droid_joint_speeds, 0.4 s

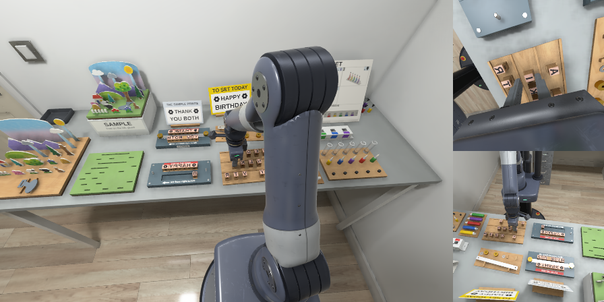R joints -12 36 98 0 46 100, 463 84 56, 0 0 -100, 100 3 0, 29. Torso joints 486. Base. Camera 16 148 685, 62 -5 -78, -7 -100 0

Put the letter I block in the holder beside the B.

[0.00, 0.12, 0.01, 0.00, -0.13, 0.00, 0.74, 0.000, 0.000, 0.000, 0.000]
